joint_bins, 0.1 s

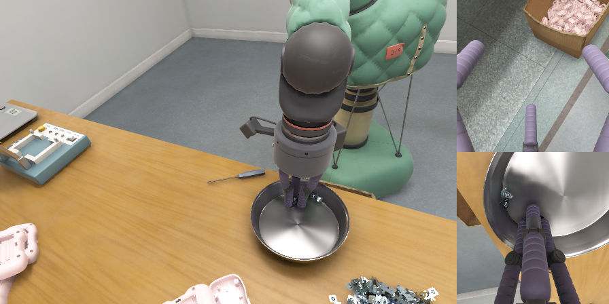R joints 34 61 -1 37 -21 69 -95, 610 -619 778, 1 -9 -100, 91 -40 5, 12. L joints 6 37 16 82 42 52 68, 600 49 855, 6 -79 -62, -98 -17 13, 102. Torso joints 110. Camera 868 -761 1171, -72 12 -68, 29 95 -14

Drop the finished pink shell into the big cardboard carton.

128 128 128 128 128 128 128 30 128 128 128 128 128 128 128 255 128
